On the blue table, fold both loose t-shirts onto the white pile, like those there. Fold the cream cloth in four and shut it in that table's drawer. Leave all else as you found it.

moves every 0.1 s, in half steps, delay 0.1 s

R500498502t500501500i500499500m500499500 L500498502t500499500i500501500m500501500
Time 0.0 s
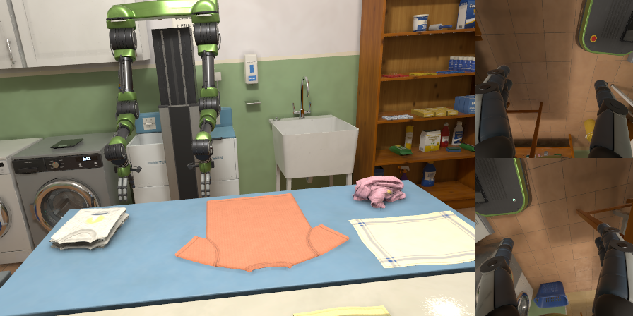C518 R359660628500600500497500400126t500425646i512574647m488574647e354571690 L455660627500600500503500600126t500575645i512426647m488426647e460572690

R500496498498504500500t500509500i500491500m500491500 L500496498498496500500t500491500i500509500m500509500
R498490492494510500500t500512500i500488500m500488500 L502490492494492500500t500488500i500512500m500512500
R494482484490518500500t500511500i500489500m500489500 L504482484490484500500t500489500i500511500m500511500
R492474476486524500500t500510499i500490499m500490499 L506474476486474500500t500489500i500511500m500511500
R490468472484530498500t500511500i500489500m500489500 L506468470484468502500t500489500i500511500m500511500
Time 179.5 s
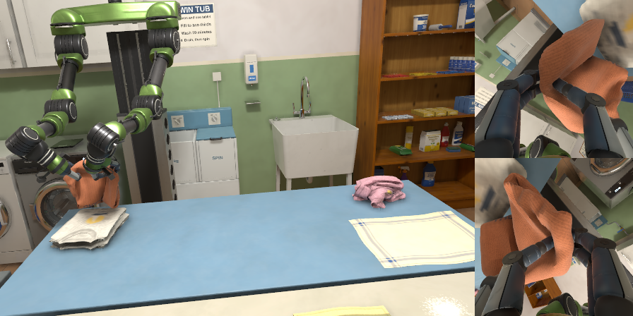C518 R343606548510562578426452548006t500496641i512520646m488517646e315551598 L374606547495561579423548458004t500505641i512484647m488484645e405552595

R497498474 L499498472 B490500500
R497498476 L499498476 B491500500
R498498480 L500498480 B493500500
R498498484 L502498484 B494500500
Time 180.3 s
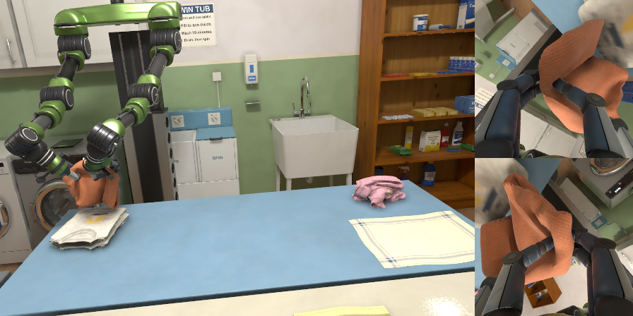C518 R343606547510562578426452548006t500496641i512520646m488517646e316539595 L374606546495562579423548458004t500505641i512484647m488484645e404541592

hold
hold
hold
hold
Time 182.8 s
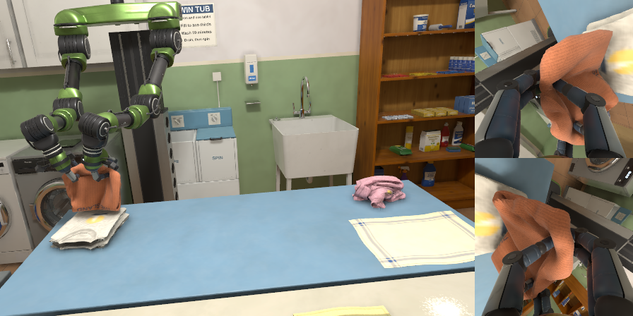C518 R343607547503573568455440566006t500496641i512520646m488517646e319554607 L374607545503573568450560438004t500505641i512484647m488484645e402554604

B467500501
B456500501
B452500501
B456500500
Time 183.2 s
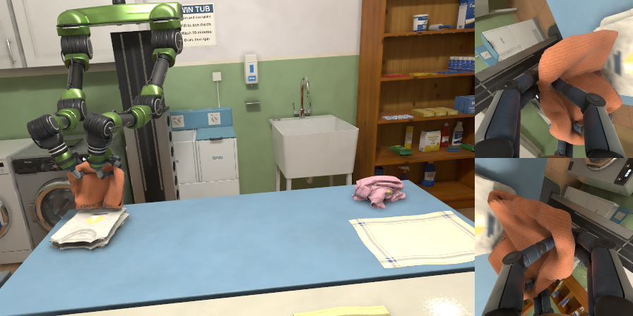C518 R344607561503573568455440566006t500496641i512520646m488517646e320555625 L375607560502573568450560438004t500505641i512484647m488484645e403556622

B469500500
B487500500
hold
hold
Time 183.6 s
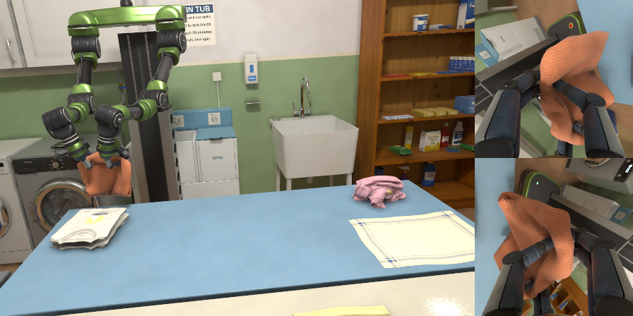C518 R345606574503574567454441567006t500496641i512520646m488517646e321553631 L375605573502574568450559437004t500505641i512484647m488484645e403553628

hold
hold
hold
hold
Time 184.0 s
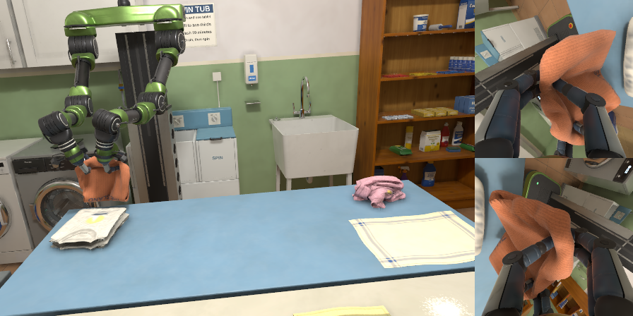C518 R345607571503573568454440566006t500496641i512520646m488517646e321554632 L375607570502573568450560438004t500505641i512484647m488484645e403555629

hold
hold
hold
hold
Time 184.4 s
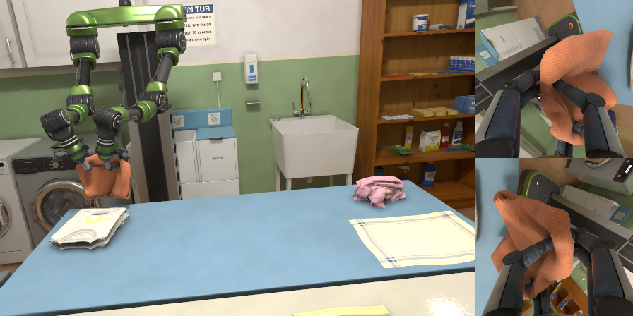C518 R345607572503573568454440566006t500496641i512520646m488517646e321553631 L375607571502573568450560438004t500505641i512484647m488484645e403554628

hold
hold
hold
hold
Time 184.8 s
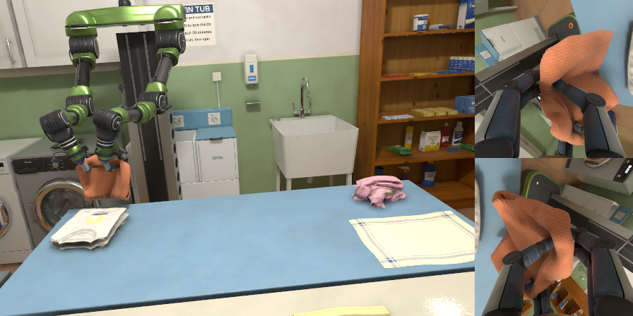C518 R345607572503573568454441566006t500496641i512520646m488517646e321554632 L375607571502573568450560437004t500505641i512484647m488484645e403555629

hold
hold
hold
R500504504 L500504502
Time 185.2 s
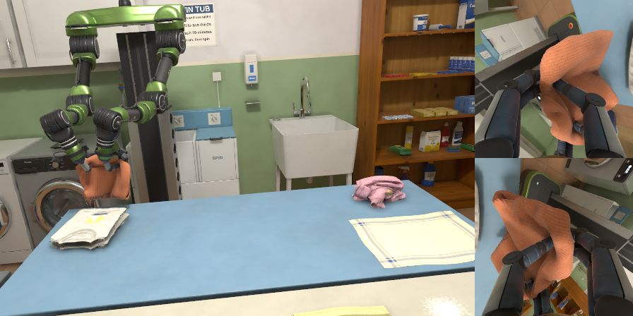C518 R345607572503573568454440566006t500496641i512520646m488517646e321553631 L375607571502573568450560438004t500505641i512484647m488484645e403554628

R500510504 L500510504
R500520504 L500520504
R498528504 L500526504
R498532502 L502532502
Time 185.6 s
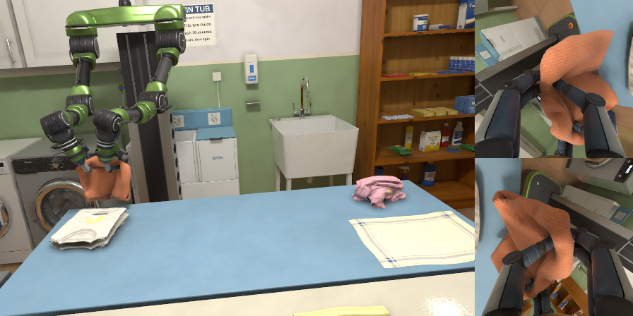C518 R345609572503573568454440566006t500496641i512520646m488517646e321553631 L375609571502573568450560438004t500505641i512484647m488484645e403554628

R498534502 L502536502
R500534502 L502536502
R500534504 L500534504
R500530504 L500530504
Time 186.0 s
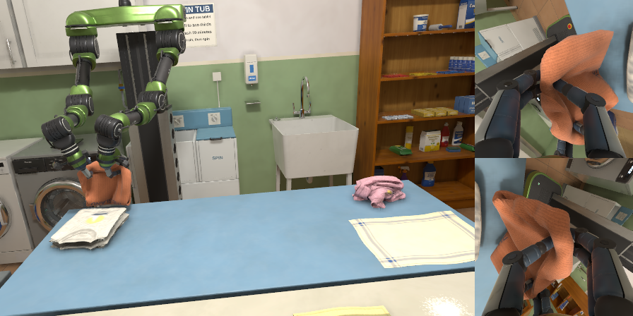C518 R345615572503573568454440566006t500496641i512520646m488517646e321552631 L375615570502573568450560438004t500505641i512484647m488484645e403553628

R500526504 L500526504
R500520502 L500520502
R498514502 L500514502
hold
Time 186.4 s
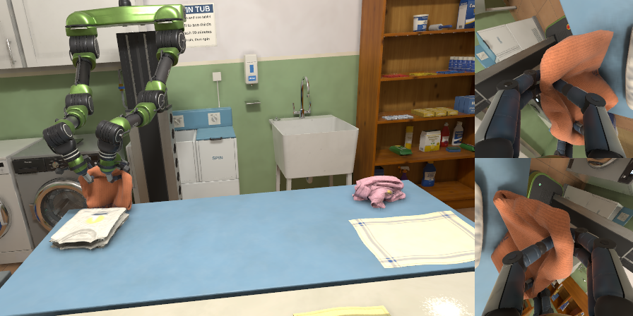C518 R345619572503573568454440566006t500496641i512520646m488517646e321551630 L375619571502573568450560438004t500505641i512484647m488484645e403553627

R498502504
hold
L502498504
hold
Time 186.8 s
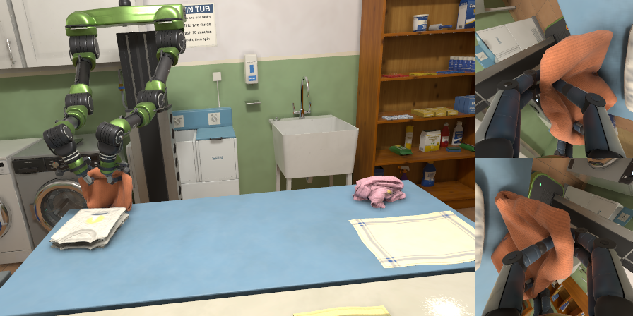C518 R345620572503573568454440566006t500496641i512520646m488517646e321552630 L375620570502573568450560438004t500505641i512484647m488484645e403553627

R500498504
hold
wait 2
B503500500
B512500500
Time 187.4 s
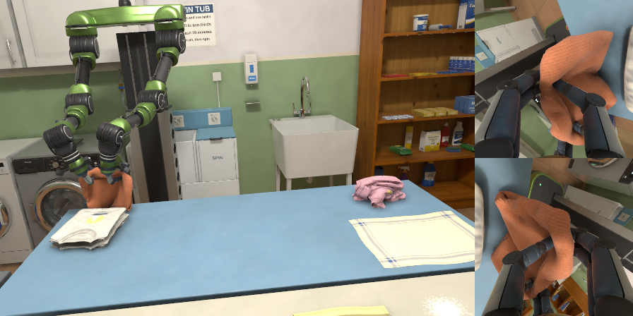C518 R345620571503573568454441566006t500496641i512520646m488517646e321552629 L375620570502573568450560437004t500505641i512484647m488484645e403553627

B523500500
B532500499
B534500499
B530500500
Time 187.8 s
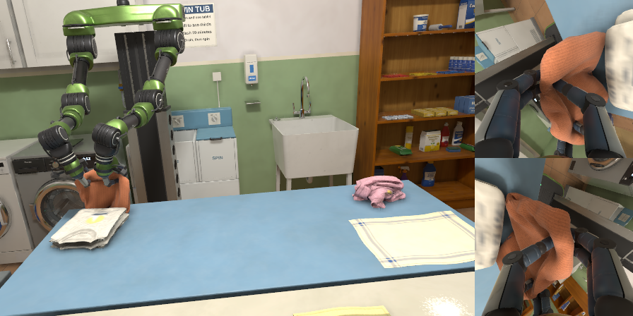C518 R344620559503573568455440566006t500496641i512520646m488517646e320550617 L375620558502573568450560438004t500505641i512484647m488484645e402551614

B521500500
hold
hold
hold
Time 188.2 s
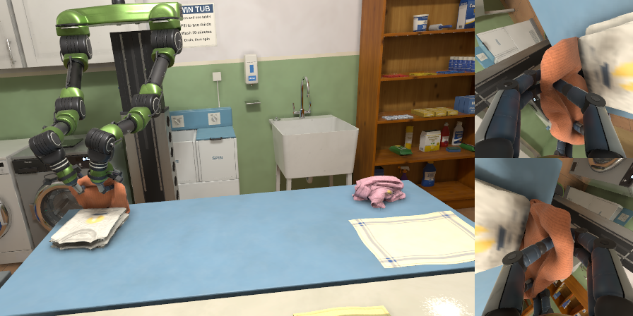C518 R344620553503573568455440566006t500496641i512520646m488517646e320553613 L374620552503573568450560438004t500505641i512484647m488484645e402554610

hold
hold
hold
hold
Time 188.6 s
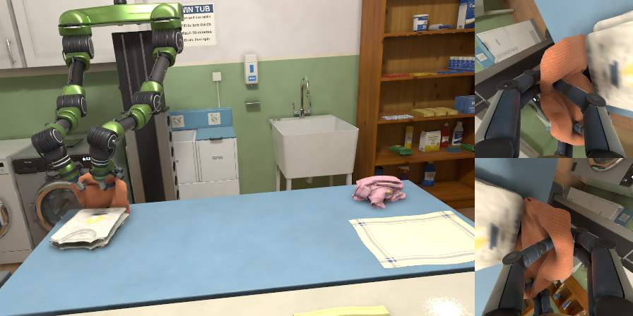C518 R344620554503573568455440566006t500496641i512520646m488517646e320551612 L374620553503573568450560438004t500505641i512484647m488484645e402552609

hold
hold
L500494510
hold
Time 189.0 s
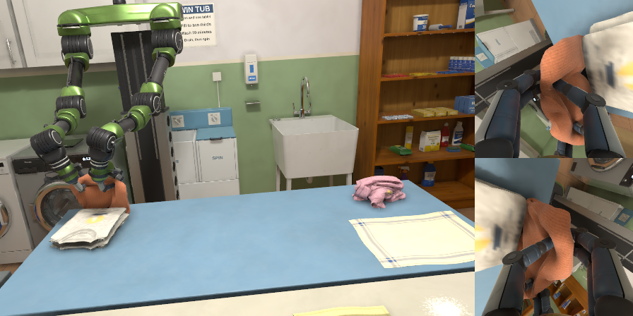C518 R344620554503573568455441566006t500496641i512520646m488517646e320552613 L374620553503573568450560438004t500505641i512484647m488484645e402553609

hold
hold
B501500500
L500498504 B508500500
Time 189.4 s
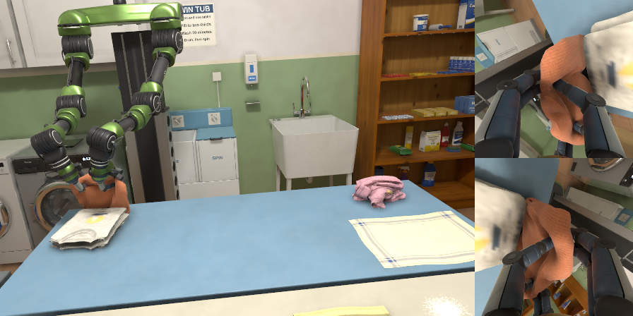C518 R344620554503573568455440566006t500496641i512520646m488517646e320551612 L374620553503573568450560438004t500505641i512484647m488484645e402553609

B519500500
B529500501
B535500501
B537500500
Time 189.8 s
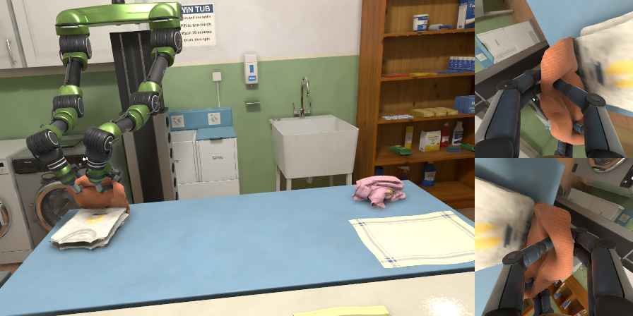C518 R343620544503573568454441566006t500496641i512520646m488517646e320551600 L374620543502573568450560437004t500505641i512484647m488484645e401552598

B534500500
B526500501
B514500501
hold
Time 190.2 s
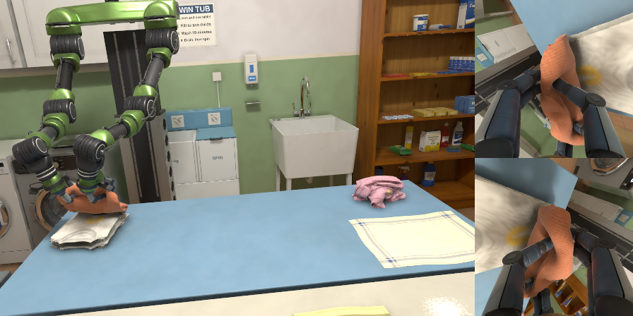C518 R343621530503573568454440566006t500496641i512520646m488517646e319552590 L374621529502573568450560438004t500505641i512484647m488484645e401554588

hold
hold
hold
hold
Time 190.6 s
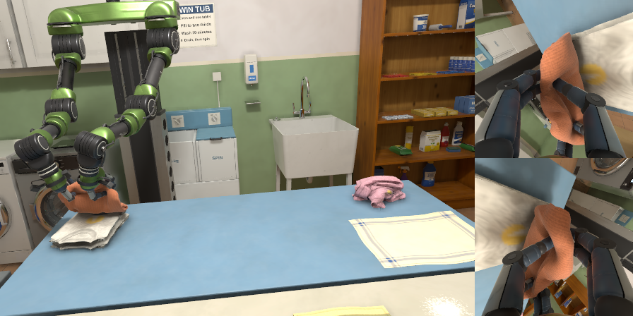C518 R343619533503574568454441566006t500496641i512520646m488517646e319552590 L374620532502573568450560437004t500505641i512484647m488484645e401553588

hold
hold
hold
hold
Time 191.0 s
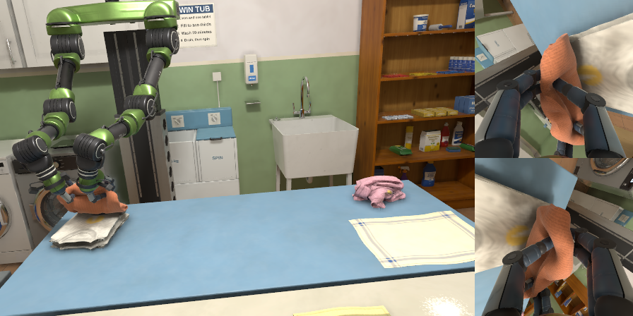C518 R343620531503573568454440566006t500496641i512520646m488517646e319552590 L374620530502573568450560438004t500505641i512484647m488484645e401553587

hold
hold
hold
hold
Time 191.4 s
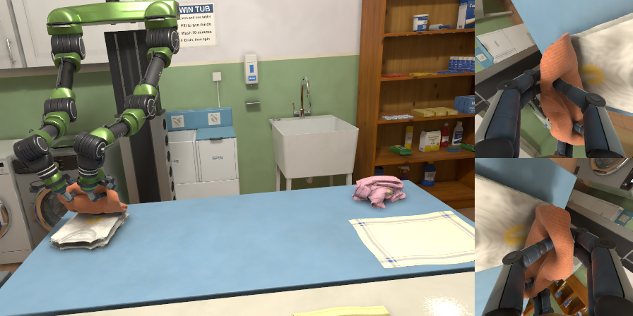C518 R343620532503573568454440566006t500496641i512520646m488517646e319551590 L374620531502573568450560438004t500505641i512484647m488484645e401553587

hold
hold
R500502504 L500502504
R500508502 L500508502
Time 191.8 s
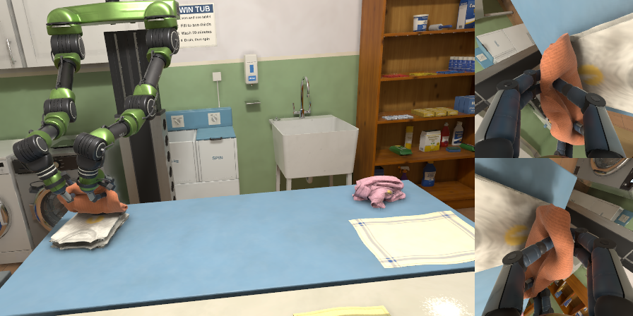C518 R343620532503573568454440566006t500496641i512520646m488517646e319552590 L374620531502573568450560437004t500505641i512484647m488484645e401553587

R500516498 L500516498
R500522494 L500522496
R500526492 L500526494
R498526494 L502526494
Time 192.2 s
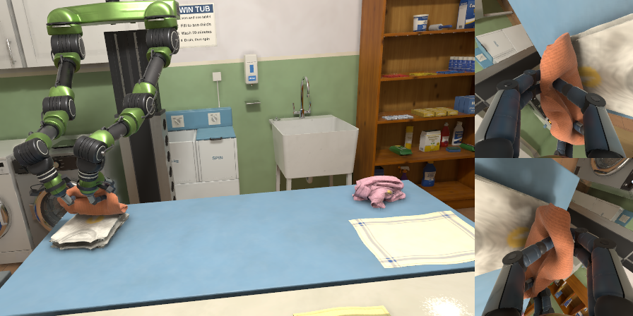C518 R343624531503573568454440566006t500496641i512520646m488517646e320548587 L373624530502573568450560438004t500505641i512484647m488484645e400550585

R498522496 L502522496
R498518500 L502520498
R498512504 L500514500
R498506506e503458474 L500508502
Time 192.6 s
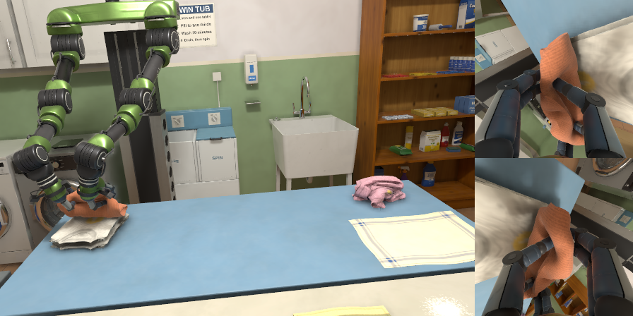C518 R343627529503573568454440566006t500496641i512520646m488517646e320540581 L373628528502573568450560438004t500505641i512484647m488484645e399543580

Re502470482
L502500506
hold
hold
